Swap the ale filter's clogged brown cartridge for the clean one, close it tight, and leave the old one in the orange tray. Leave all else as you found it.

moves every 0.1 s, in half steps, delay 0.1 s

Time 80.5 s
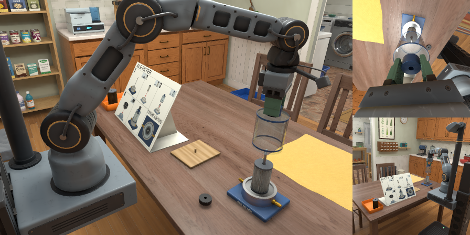C528 R561582404500600500447500415039e477521397

hold
R502510501
R500522500
R500540500
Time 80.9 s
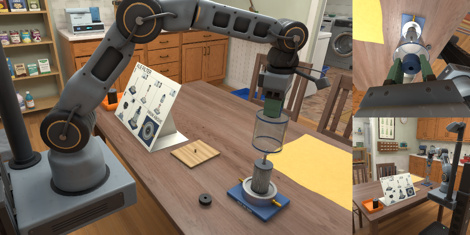C528 R561583404500600500447500415039e477521397

R500556500
R500570500
R502572501
R500568500
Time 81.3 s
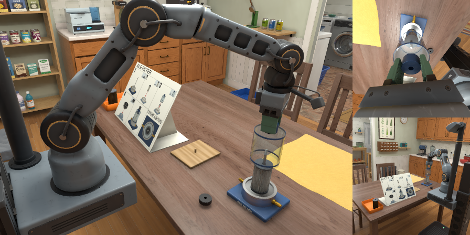C528 R561596404500600500447500415039e479523397

R500556500
R500540500
R500526500
R500518500
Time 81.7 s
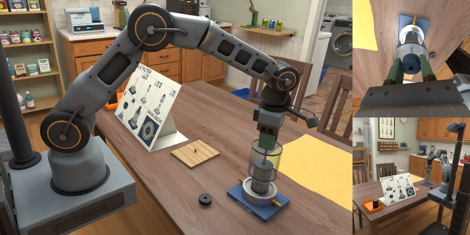C528 R561608404500600501447500415039e482526398

R500516500
hold
hold
hold
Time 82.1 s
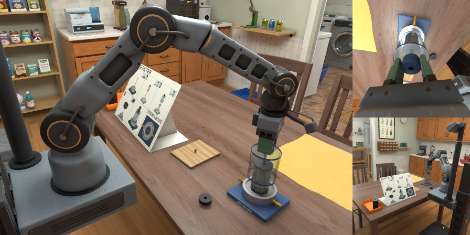C528 R561611404500600501447500415039e483527398

R500516500
R500532500
R500538500
R500532500
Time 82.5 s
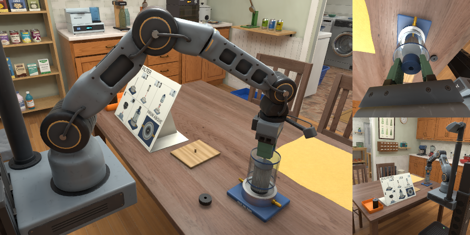C528 R561615404500600501447500415039e484528398

R500524500
R500518500
hold
hold
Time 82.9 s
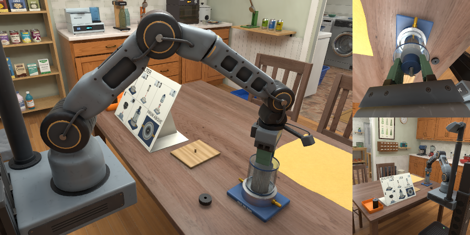C528 R561620404500600500447500415039e486530398

hold
R500504500500502500523
hold
R500504500500500500500
hold
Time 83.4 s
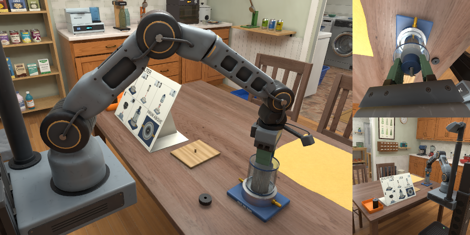C528 R561620404500600500447500415039e486530398

hold
hold
hold
hold
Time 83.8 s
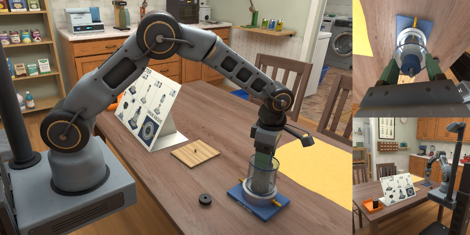C528 R561621404500600500447500415062e486530398

R500488500
R498470499
R498448499
R496432499
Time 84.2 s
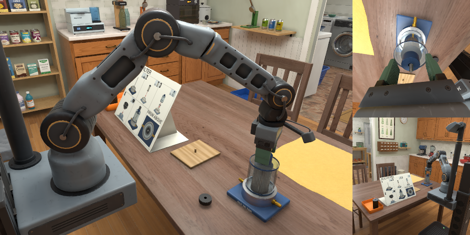C528 R560616404500600500447500415062e485529398

R486440499
R472464497
R458496497
R442528495
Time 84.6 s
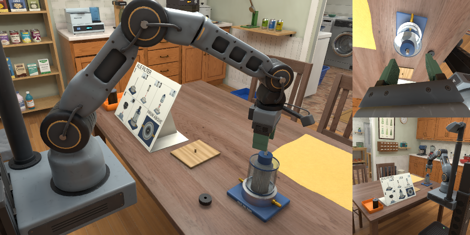C528 R556606404501600500447500415062e479523398

R430548494
R424558492
R421562493
R421564493
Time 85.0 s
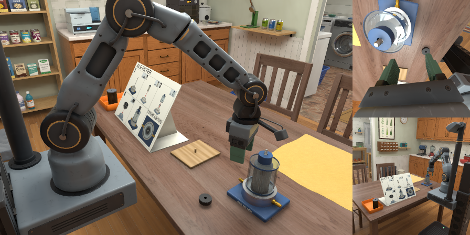C528 R540617403500600500447500415062e472518397

R423566494
R424568492
R436574493
R455580494
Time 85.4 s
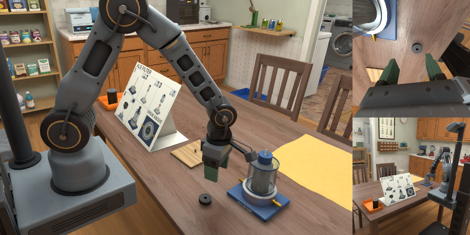C528 R523632401500600500447500415062e469516397

R474574498
R490556500
R497534500
hold
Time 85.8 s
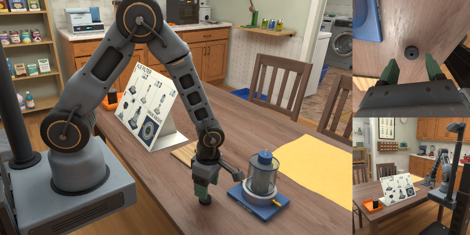C528 R518646401500600500447500415062e477521397

hold
hold
hold
R500522500500500500492
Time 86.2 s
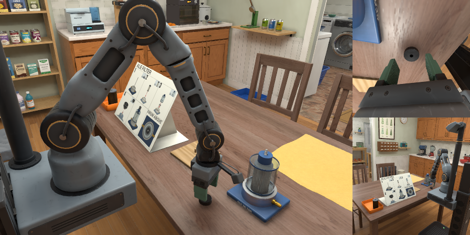C528 R518647401500600500447500415062e478522397

R499544502
R500548500
R500540500
R500524500
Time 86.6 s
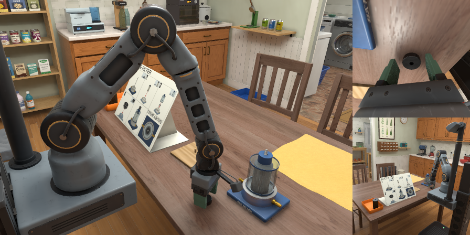C528 R518655401500600500447500415058e483527398

hold
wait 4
R500500500500500500460
R500500500500500500460
R500500500500500500460
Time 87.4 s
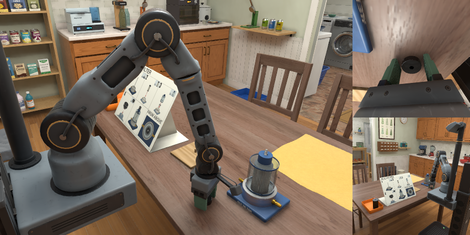C528 R518657401500600500447500415054e485529398

R500500500500500500460
R500500500500500500460
R500500500500500500490
R500490500500500500490
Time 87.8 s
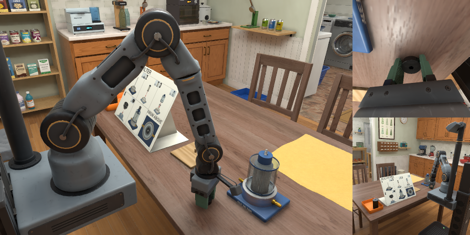C528 R518657401500600500447500415038e485529398

R500472500500500500490
R500448500
R504428501
R514412501
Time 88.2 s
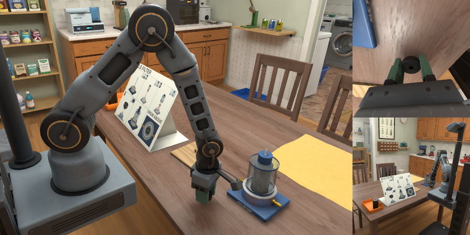C528 R518651401500600500447501415038e481525398

R528404503
R544406504
R560414506
R573420506
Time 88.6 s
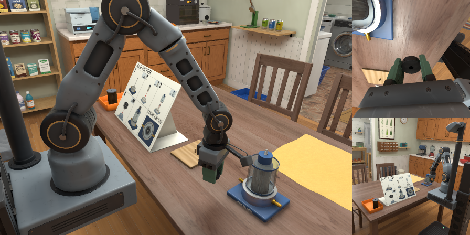C528 R524631401501600500447500415038e469516397

R577424506
R580428506
R581428507
R577434506
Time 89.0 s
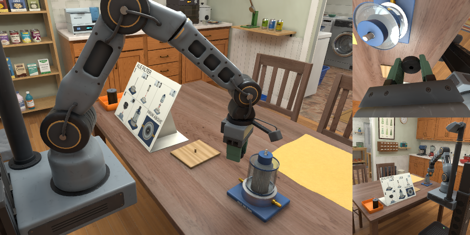C528 R541614403500600500447500415038e470517397

R571440507
R561462505
R546494504
R529520504
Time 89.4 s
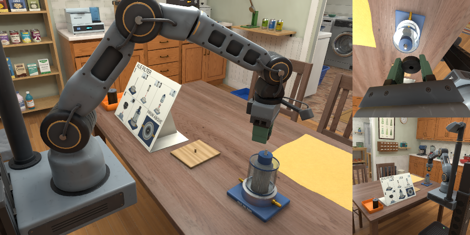C528 R557601404500600500447500415038e477522397

R513534502
R504530501
R501516498
hold
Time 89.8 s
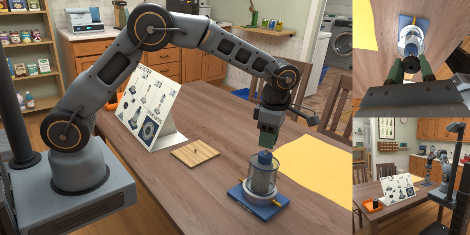C528 R561607404500600500447500415038e482526398

hold
hold
R500508500
R500516500
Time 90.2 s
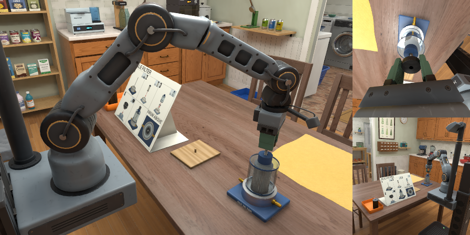C528 R561607404500600500447500415038e482526398

R500520500
R500518500
R500518500
R500520500
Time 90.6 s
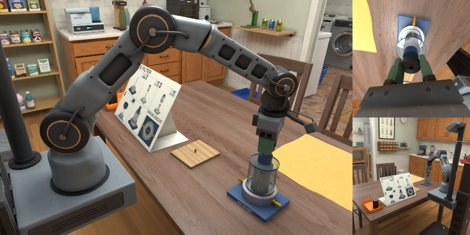C528 R561611404500600500447500415038e483527398

R500512500
hold
R501502498
hold
R501502498500504500500
R501502498500530500500
